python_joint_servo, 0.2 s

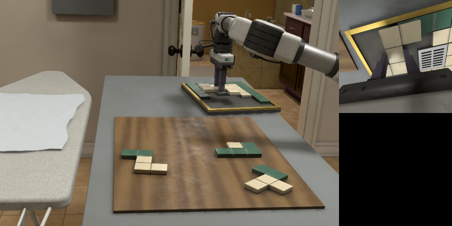R joints 10 108 93 90 72 87 -98, 548 -455 74, 0 -1 -100, -1 -100 1, 38. Torso joints 572. Base. Camera 1121 1035 495, -24 -92 -32, -97 24 4
arm.servo_j([0.169, 1.887, 1.615, 1.577, 1.260, 1.522, -1.717])
arm.gripper.move(0.038)
torso.move(0.572)
base.move(0.000, 0.000, 0.000)

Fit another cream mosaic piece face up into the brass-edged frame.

arm.servo_j([0.256, 1.878, 1.637, 1.545, 1.267, 1.511, -1.776])
arm.gripper.move(0.025)
